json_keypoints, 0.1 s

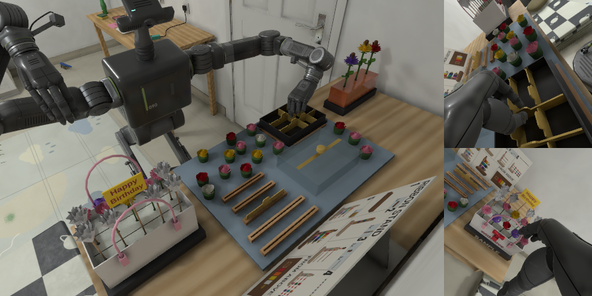R 296 -323 355, 0 0 -100, 99 11 0, 96, tips 15 -12 123, 21 106 124, 4 106 125, -13 107 122, -28 104 102. L 439 394 69, 1 -8 -100, -14 99 -8, 0, tips 15 -35 124, 16 -56 126, 6 -44 67, -10 -42 59, -21 -40 54. Base. Camera 1013 -340 723, -61 41 -67, 60 80 -6
{"right": {"points": [295.3, -322.8, 474.7, 237.8, -329.3, 354.6, 353.2, -317.1, 354.8], "thumb": [15.0, -12.1, 123.0], "index": [21.1, 105.7, 124.2], "middle": [4.0, 106.4, 125.3], "ring": [-12.5, 106.7, 121.6], "little": [-28.1, 104.4, 102.2]}, "left": {"points": [438.1, 403.7, 188.7, 437.4, 403.9, 68.3, 440.1, 384.1, 69.9], "thumb": [15.0, -34.9, 124.1], "index": [16.4, -55.8, 125.9], "middle": [6.2, -43.9, 66.7], "ring": [-10.1, -41.5, 58.8], "little": [-21.4, -40.5, 53.8]}, "base": [0.0, 0.0, 0.000]}

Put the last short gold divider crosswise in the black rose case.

{"right": {"points": [295.2, -322.8, 474.8, 237.7, -329.2, 354.7, 353.0, -316.9, 354.8], "thumb": [14.9, -12.0, 123.1], "index": [21.1, 105.6, 124.3], "ring": [-12.6, 106.7, 121.6]}, "left": {"points": [438.0, 403.7, 188.9, 436.8, 407.2, 68.2, 440.6, 380.7, 70.4], "thumb": [15.0, -31.0, 124.0], "index": [15.4, -62.5, 125.8], "middle": [6.1, -43.8, 68.6], "ring": [-10.1, -41.5, 60.8], "little": [-21.4, -40.5, 55.7]}}
